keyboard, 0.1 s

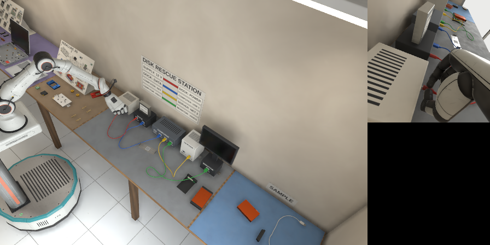R -315 1520 1466, 17 97 19, 72 1 -69, 0, tips 24 53 154, 26 78 156, 9 64 87, -14 62 78, -32 60 71. Base. Camera 1550, 8 73 68, 99 -11 0

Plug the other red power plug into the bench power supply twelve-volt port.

> d1 w1 thumb 0 -2 2 index -1 3 2
